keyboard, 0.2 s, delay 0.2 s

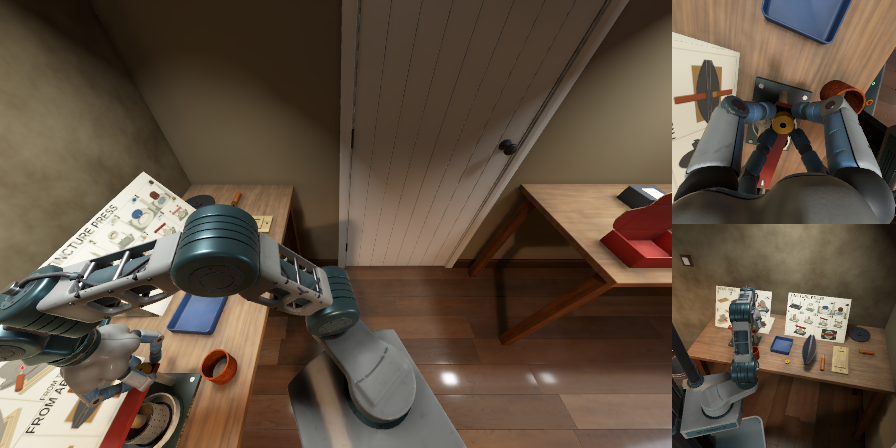R -423 570 112, 1 100 -1, 87 -1 -49, 35, tips 0 -27 158, 27 0 157, 0 27 157, -27 0 157. Base. Camera 715, 0 72 70, 100 0 0

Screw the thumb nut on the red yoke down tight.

> q1 x1
